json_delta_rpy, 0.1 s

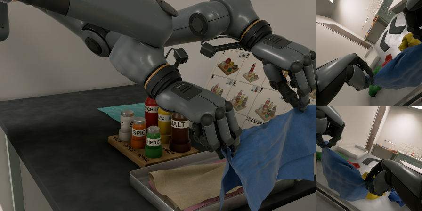R 686 -67 153, 38 12 -92, 79 -56 25, 0, tips 16 41 122, 24 53 123, 6 45 63, -14 43 56. L 801 68 208, 41 12 -91, -73 64 -24, 0, tips 16 -39 122, 24 -54 123, 6 -45 63, -14 -43 56. Base. Camera 749 -626 390, -29 91 -28, 95 31 1

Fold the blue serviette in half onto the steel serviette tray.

{"right": {"position": {"x": 0.3, "y": 0.0, "z": -0.8}}, "left": {"position": {"x": 0.0, "y": -0.1, "z": -0.5}}}
